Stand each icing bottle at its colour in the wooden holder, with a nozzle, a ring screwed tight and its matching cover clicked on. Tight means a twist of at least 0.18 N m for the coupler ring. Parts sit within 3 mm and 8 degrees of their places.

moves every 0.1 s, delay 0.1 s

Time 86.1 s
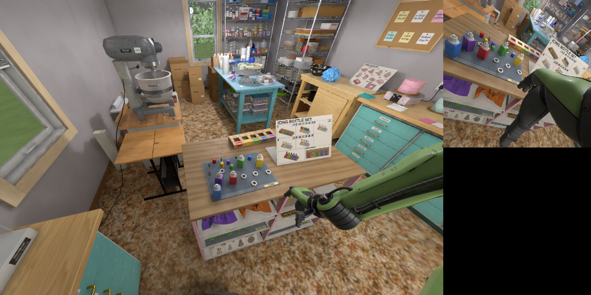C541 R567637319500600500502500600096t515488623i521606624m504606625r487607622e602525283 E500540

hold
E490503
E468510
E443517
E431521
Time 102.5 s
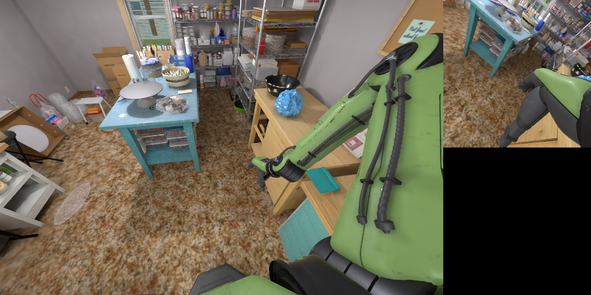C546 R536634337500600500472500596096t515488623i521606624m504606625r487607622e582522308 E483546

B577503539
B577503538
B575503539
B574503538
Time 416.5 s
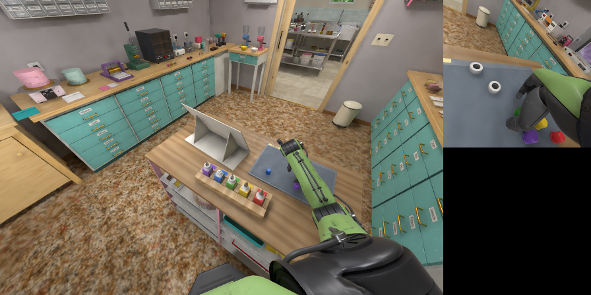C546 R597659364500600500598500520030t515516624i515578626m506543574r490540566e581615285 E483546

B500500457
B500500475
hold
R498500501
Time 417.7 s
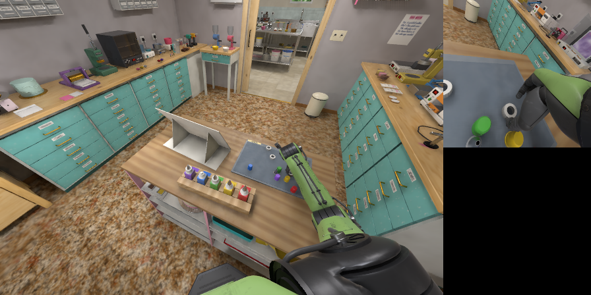C546 R596665365500600500595500532030t515516624i515578626m506543574r490540566e580616283 E483546

R499511500500495500500
R499507500
R500502500
hold
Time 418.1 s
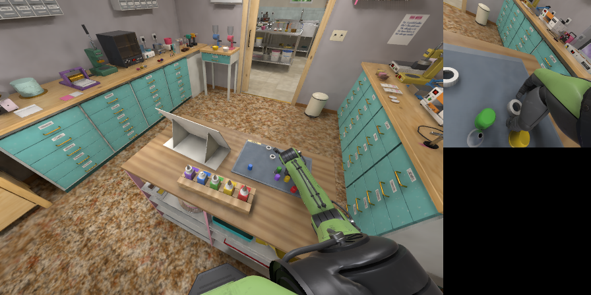C546 R596670365500600500592500539030t515516624i515578626m506543574r490540566e580617281 E483546

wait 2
Rt500505500i500495500
hold
Rt500505500i500495500
Rt500504500i500494500
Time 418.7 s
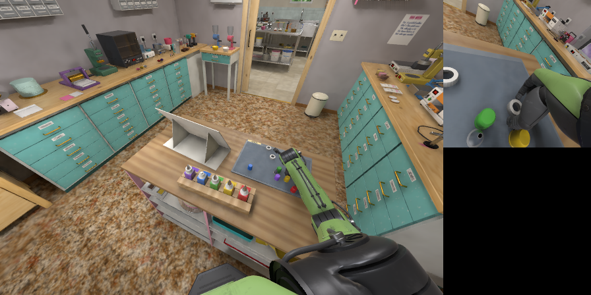C546 R596670365500600500592500539024t515520624i515574626m506543574r490540566e580617281 E483546

Rt500504500i500494500
Rt500504500i500494500
Rt500504500i500494500
Rt500501500i500497500
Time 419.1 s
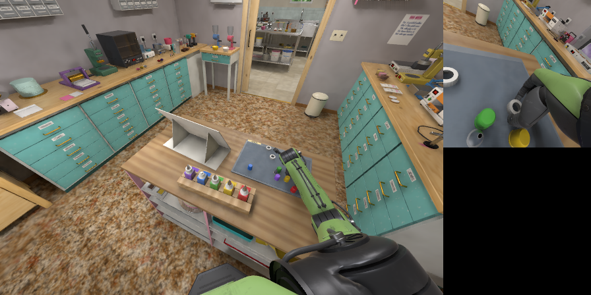C546 R596670366500600500592500539018t515524625i515569626m506543574r490540566e580617281 E483546

Rt500505499i500494498m500501500r500500499
Rt500510498i501490497m500500497r500500497
Rt501512497i502488497
Rm500500497r500500497
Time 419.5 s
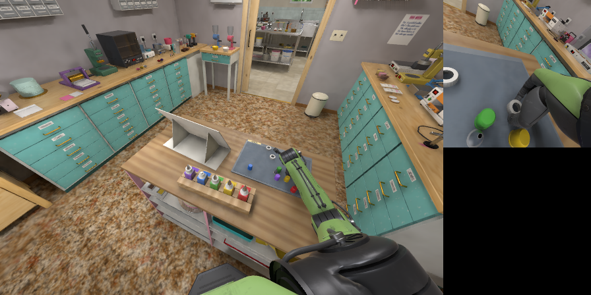C546 R596670366500600500592500539016t515524625i515567625m506543572r490540565e580617281 E483546

Rt501512497i501488497m500500497r500500497
Ri501488497m500500497r500500497
Rm500500497r500500497
R500498500
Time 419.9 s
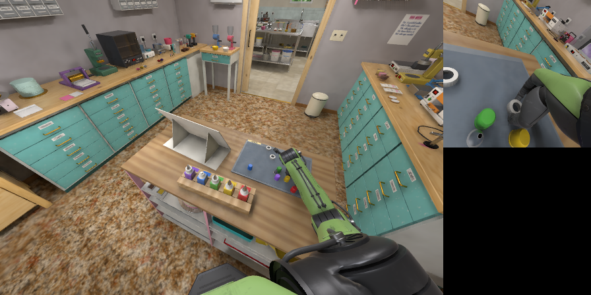C546 R596670366500600500592500539015t515525624i515567625m506543568r490540561e580617281 E483546

R500489500500504500500m500500497r500501497
R498478499500508500500
R491469497500508500500m500500497r500501498
R481466494
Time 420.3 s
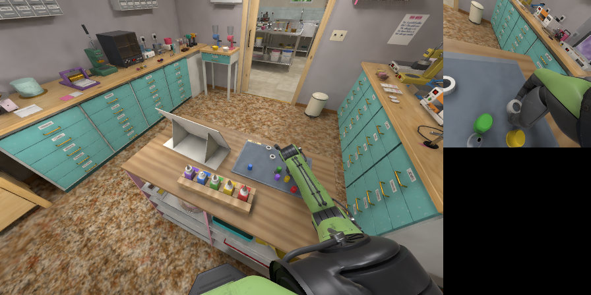C546 R595664365500600500595500532015t515525624i515567626m506543565r490541558e580616282 E483546

R468471489500494500500m500501498r500501498
R458479485500484500500
R453483483499478500500
R452483484499475500500
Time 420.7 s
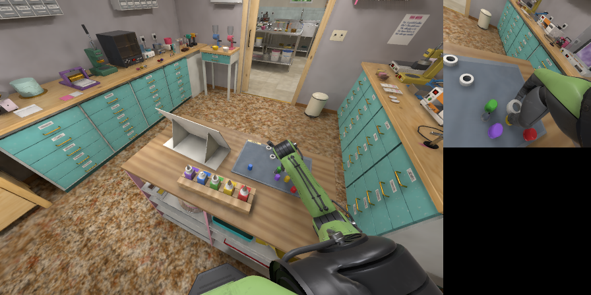C546 R581652361500600501590499544016t515525624i515567626m506544563r490542556e580618280 E483546

R451484485499474500500
R450485485500474501500
R450485484500474501500
R451484484499474500500
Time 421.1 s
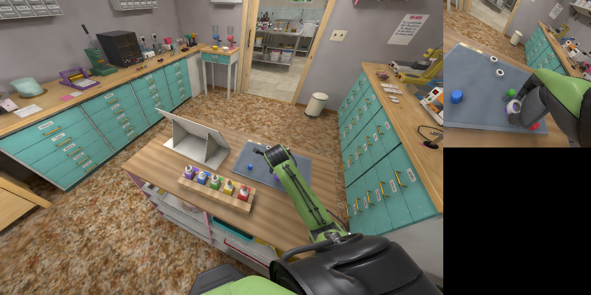C546 R561645354500600501568499574016t515525624i515567626m506544563r490542556e577622274 E483546

R451484484499474500500
R450484484500474501500
R450484484500475501500
R451484484499475500500
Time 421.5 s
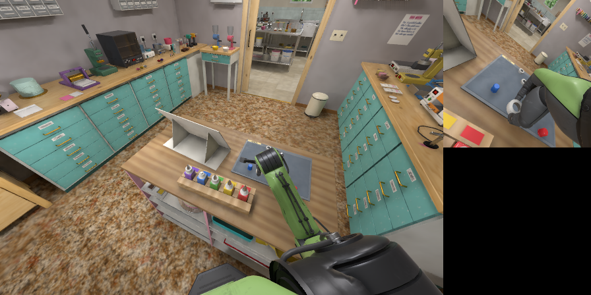C546 R541638348500600501535499593016t515525624i515567626m506544563r490542556e567628271 E483546

R451487484499474500500
R451492484500474500500
R454498485500475501500
R458502486500478501500
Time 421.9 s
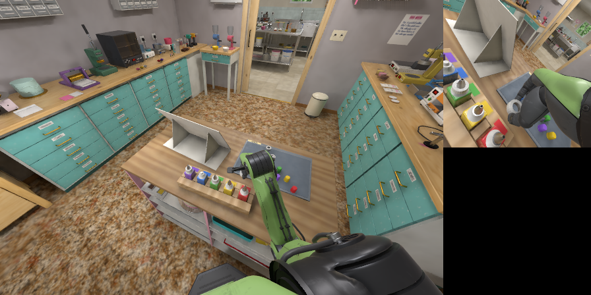C546 R521633341500600500498500600016t515525624i515567626m506544563r490542556e549634269 E483546

R466504489500482500500
R474504491500486500500
R485502495499492500500
R494501498
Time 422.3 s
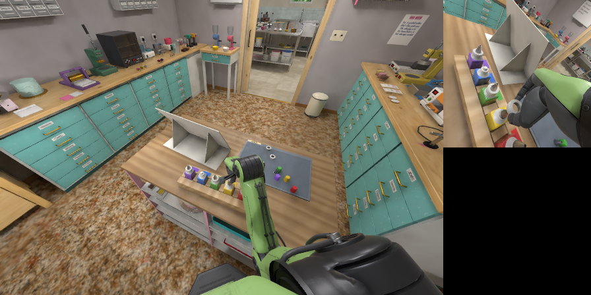C546 R508634337500600500474500597016t515525624i515567626m506544563r490542556e534636264 E483546

hold
hold
R501508500500501501500
R502516500
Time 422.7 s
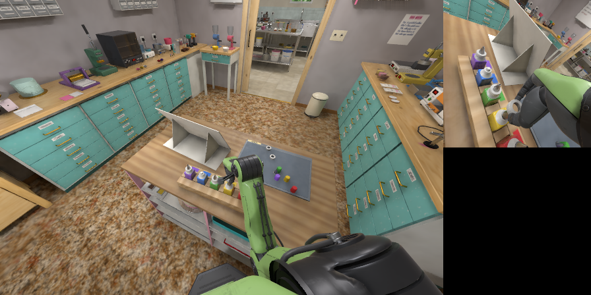C546 R507635337500600500473500596016t515525624i515567626m506544563r490542556e533636264 E483546

R502518499500501500500
R501514500
R500508500
R500503500
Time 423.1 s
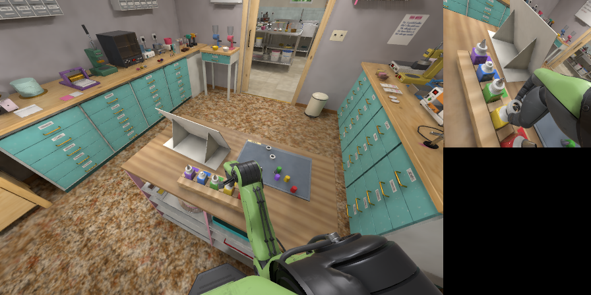C546 R508642337500600500475500597016t515525624i515567626m506544563r490542556e534637260 E483546

hold
R500500500
hold
R500502500
R500504500
R500506500
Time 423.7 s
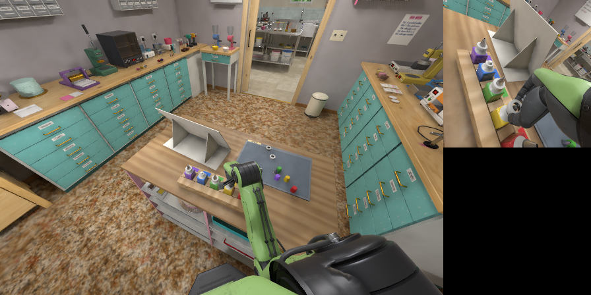C546 R508642337500600500475500597016t515525624i515567626m506544563r490542556e535637259 E483546

R500506500
R500505500
R500505500
R500505500
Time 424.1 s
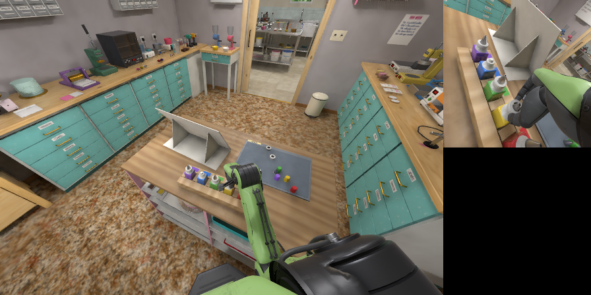C546 R508645337500600500475500597016t515525624i515567626m506544563r490542556e535637257 E483546

R500505500
R500503500
hold
hold
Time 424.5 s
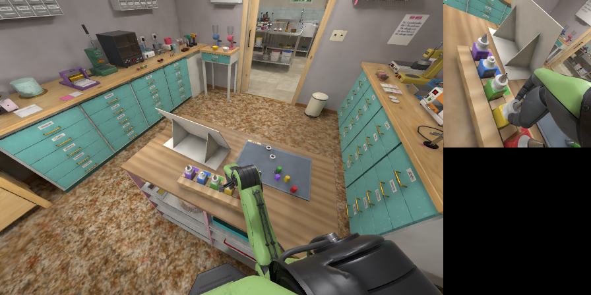C546 R508646337500600500475500597016t515525624i515567625m506544563r490542556e536637256 E483546

Rt501506499i501494499m500500501r500500501
Rt500496500i500504500m500500502r500499502
Rt498495500i502505500m500500503r500499503
Rt492497500i508503500m500500503
Rt485502500i514498500m500500503r500500502
Rt483508500i516493500
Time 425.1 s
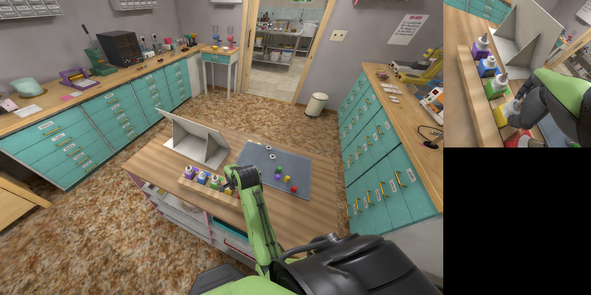C546 R508646337500600500475500597022t513521624i518571626m506544566r490541558e536637256 E483546

Rt488509500i510491500r500500502
Rt498511500i503490499m500500501
Rt507512500i495488498
Rt510513499i492487497m500500501
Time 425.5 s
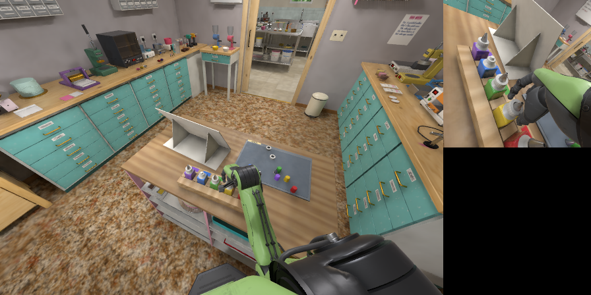C546 R508646337500600500475500597009t497529624i533562626m506544568r490541560e536637256 E483546

Rt511508500i493491498
Rt511507499m500500501r500500501
Rt512507499i493492496
Rt512508498i492492496
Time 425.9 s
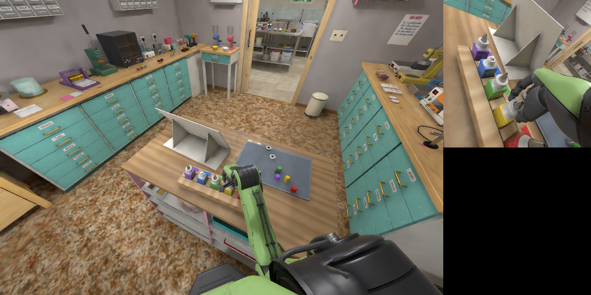C546 R508646337500600500475500597007t500531625i530561626m506544569r490541561e536637256 E483546

Rt513509498i492492496
Rt514510497i492491496
R500500500t513512496i493490496
Rt512513496i494489496m500500501
